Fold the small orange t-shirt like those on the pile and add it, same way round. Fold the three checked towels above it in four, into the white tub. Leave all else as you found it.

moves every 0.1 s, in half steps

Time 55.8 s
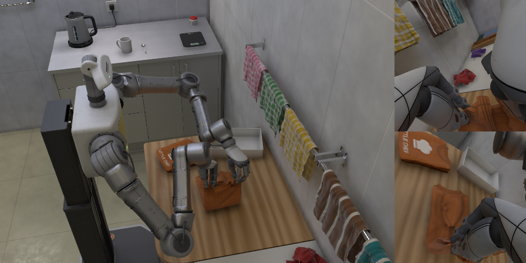C539 R505807536505595470535527590000t517542635i526556636m506555635r489552631e475800459 L538807542506595470436526572000t517460635i527445636m504444636r489449631e483757655

R494494521496500499500t505537482e530476505 L494494523496500499500t504465483
R494496513t505537482e516486503 L496496513t504465483
Rt505537482e506496501 Lt504465483
Rt505537482 Lt504465483
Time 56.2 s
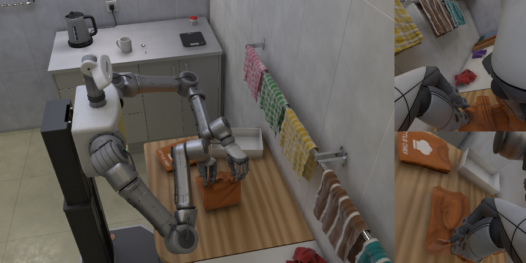C539 R504806538505595469535528590000t517542635i526556636m506555635r489551631e479797459 L538806544506595469436527572000t517460635i527445636m504444636r489449631e481757658

Rt505537482 Lt504465483
Rt505537482 Lt504465483
Rt505537482 Lt504465483
R497498504t505537482 L497498506t504465483
R496500511498500500500t505537482e513490504 L496498511t504465483
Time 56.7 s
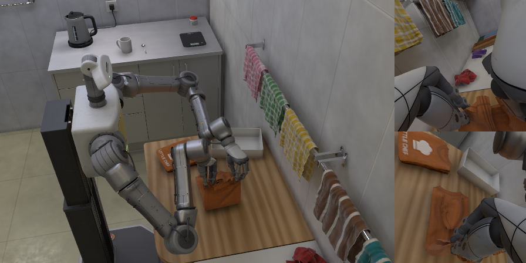C539 R505806538505595469535527590000t517542635i526556636m506555635r489552631e479797459 L538806544506595469436527572000t517460635i527445636m504444636r489449631e481757658

R494500521496500499500t505537482e525480507 L494500521t504465483
R492502533494500499500t505537482e536472513 L492502531498500500500t504465483
R490504541494500499500t505537482e541468522 L490504541496500499500t504465483
R489506547494500499500t505537482e545468531 L489506549496500499500t504465483
